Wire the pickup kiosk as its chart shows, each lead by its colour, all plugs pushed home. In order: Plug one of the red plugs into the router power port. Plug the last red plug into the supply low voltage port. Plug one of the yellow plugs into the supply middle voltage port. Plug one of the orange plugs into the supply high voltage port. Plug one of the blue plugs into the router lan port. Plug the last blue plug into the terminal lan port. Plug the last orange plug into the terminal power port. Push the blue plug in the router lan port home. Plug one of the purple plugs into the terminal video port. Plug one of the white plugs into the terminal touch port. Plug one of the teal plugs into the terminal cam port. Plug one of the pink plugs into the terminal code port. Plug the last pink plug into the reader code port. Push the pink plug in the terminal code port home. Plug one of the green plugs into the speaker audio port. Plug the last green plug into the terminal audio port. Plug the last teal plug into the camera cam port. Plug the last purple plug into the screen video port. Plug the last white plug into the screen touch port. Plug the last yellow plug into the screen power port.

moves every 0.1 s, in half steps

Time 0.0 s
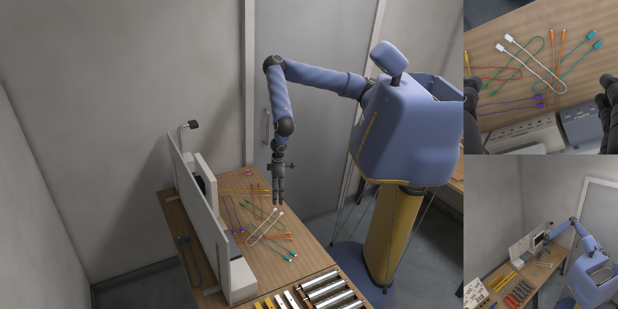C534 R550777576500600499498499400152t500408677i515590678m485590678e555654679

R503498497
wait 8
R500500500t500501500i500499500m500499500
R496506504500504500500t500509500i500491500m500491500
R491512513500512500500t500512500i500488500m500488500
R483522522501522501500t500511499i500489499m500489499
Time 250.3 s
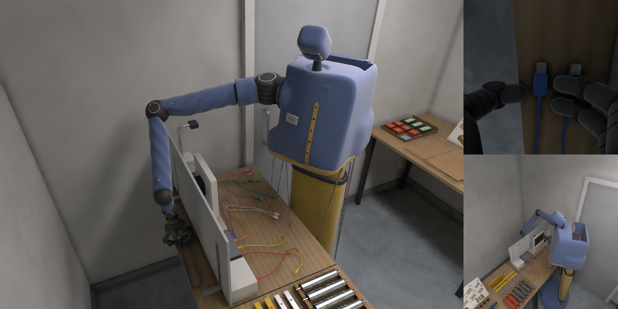C534 R423849556507599510594491531028t500473658i515523659m485524660e406689627

R503506500t500508497i500496498m500495497
Rt500511495i500493498m500491496
Rt500509496i500494499m500493497
Rt500495503i500504503m500503502
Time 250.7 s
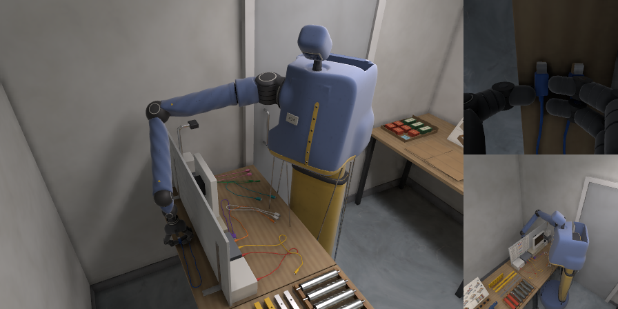C534 R423850555507599510594490532013t500482655i515518657m485518657e407690627

Rt500493504i500505504m500502503
Rm500499503
hold
Ri500503502m500496500
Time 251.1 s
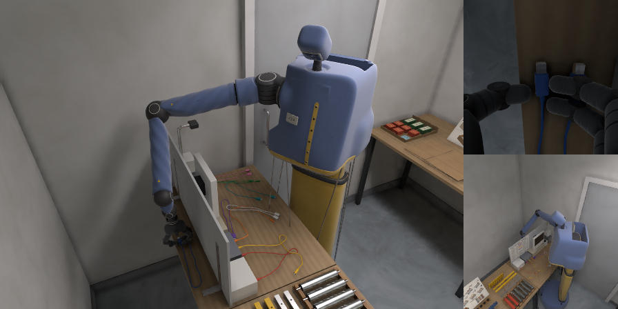C534 R423850555507599510594490532019t500477658i515519658m485518660e406690627

Rm500495500
Rm500495500
Rm500495500
Rm500495500
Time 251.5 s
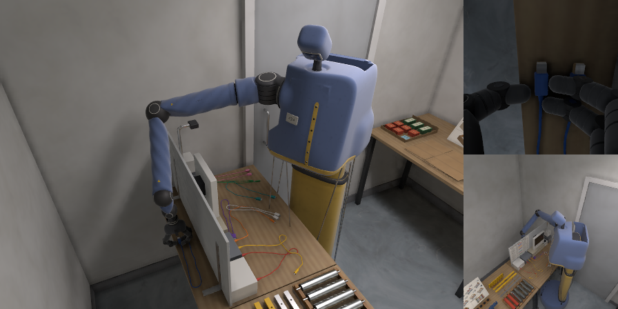C534 R423850555507599510594490532017t500476658i515519658m485513660e406690627

Rm500495500
Rt500503500i500501502m500499500
Rt500510496i500496499m500495497
Rt500516493i500491497m500491494
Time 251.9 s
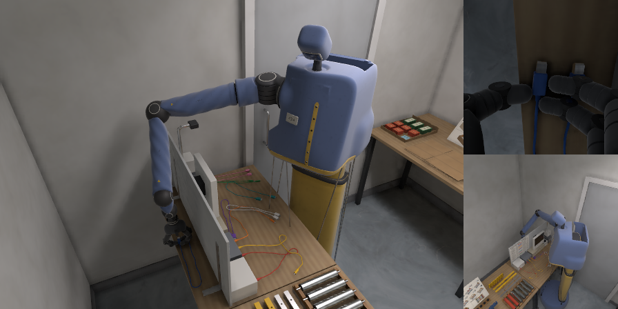C534 R423850555507599510594490532013t500478658i515518658m485509660e406690627

Rt500517491i500488495m500488492
Rm500488493
Rt500516491i500489496m500487493
Ri500489496
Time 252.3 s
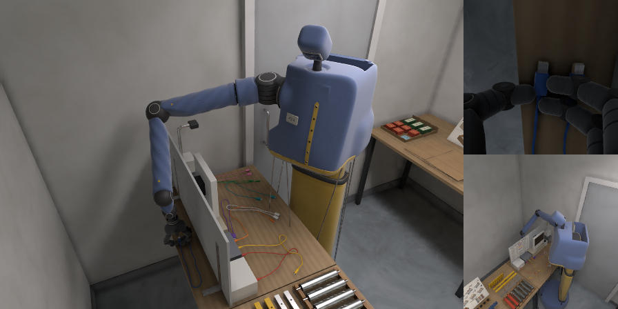C534 R423850555507599510594490532007t500482658i515516657m485508659e407690627

Ri500488496m500486493
hold
R503490503
R501476501t500517490i500487495m500485492
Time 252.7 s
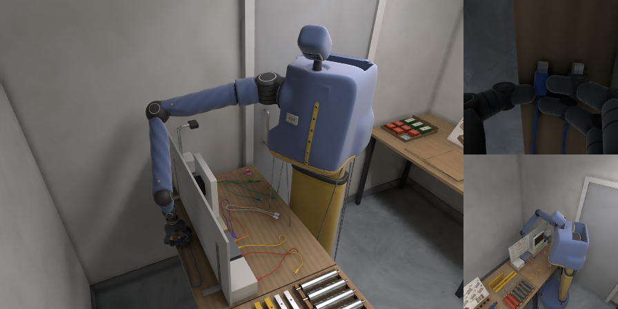C534 R423849555507599510594490531007t500483658i515516658m485508660e406689627

R500444497t500515491i500489495m500487493
R500414492t500513493i500491497m500489495
R502388486t500514492i500490496m500488494e492442520
R503374481499502499500t500516491i500489495m500487493e492436523
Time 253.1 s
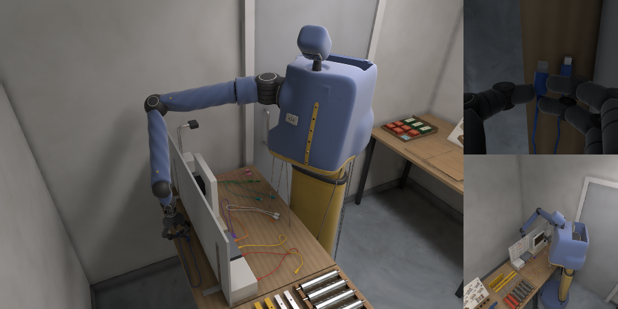C534 R422833554506599509595491531007t500482659i515515659m485507660e405681632

R507368474496500499500t500518489i500487493m500485491e495438523
R510370471494500497500t500519488i500486493e497444530
R515374463491500495500e497446524
R521380459491500495500
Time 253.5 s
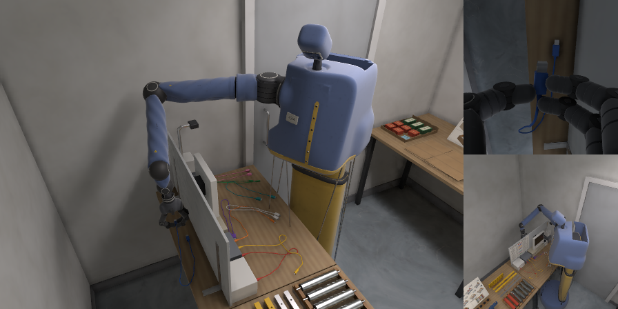C534 R424806548507600504595492532006t500482659i515515659m485507660e404668639

R526378451490500493500
R530382446490500493500
R530384444488500492500e502462507
R532386445487500493500e503456506
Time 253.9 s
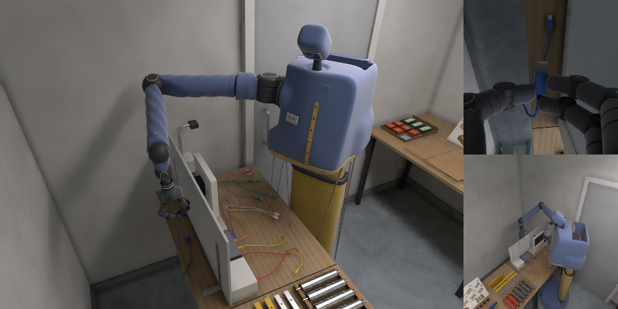C534 R429784538511599496594491532006t500483659i515515659m485507660e405659642

R532386445486500492500
R533386446486500492500
R532390445484500491500
R532388445483500492500e505472507
